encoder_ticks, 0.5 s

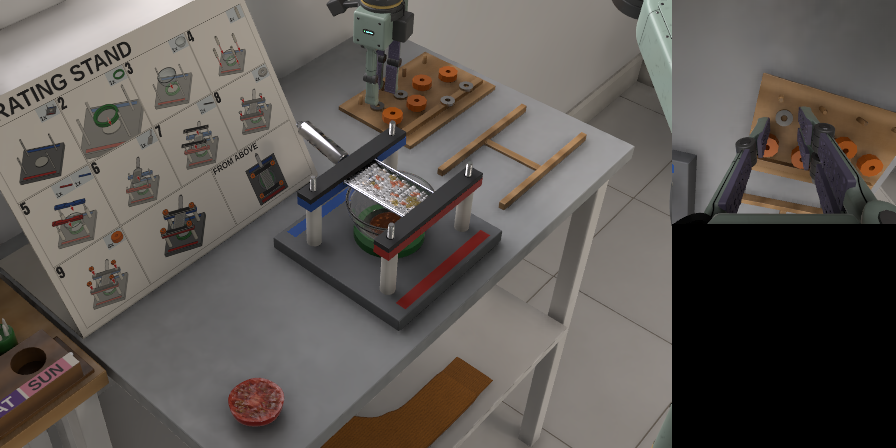R joints 33 105 -93 83 -75 89 17, 796 94 48, -1 0 -100, 53 -85 0, 32. Torso joints 584. Base. Camera -204 772 882, 63 -38 -68, -51 -86 0
2420,3241,987,2991,1200,3058,2247,32,584,0,0,2048

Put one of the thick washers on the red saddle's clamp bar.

2421,3229,976,3000,1188,3043,2251,32,584,0,0,2048
